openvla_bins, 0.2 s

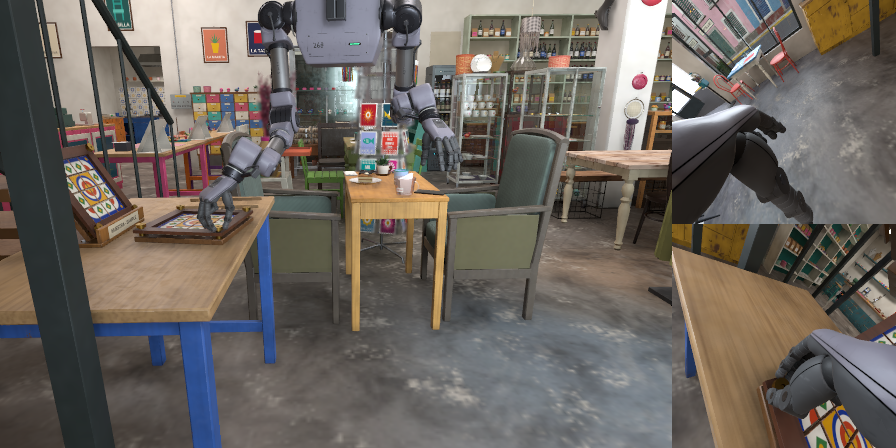R -332 4 1211, 1 96 27, -81 17 -57, 19, tips 22 30 124, 22 63 125, 5 66 126, -12 43 56, -28 40 51. L 295 -179 1290, 1 96 27, -36 -25 90, 96, tips 15 12 123, 26 -105 124, 5 -106 125, -16 -106 122, -40 -102 103. Base. Camera 1162, -1 -96 -27

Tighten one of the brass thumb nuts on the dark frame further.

128 128 128 128 128 128 62 128 124 128 128 133 128 128 133 128 128 128 128 128 128 128 128 128 128 128 128 128 255 128 128 128 128 128 128 128 128 128 128 128 128 128 128 128 128 128 128
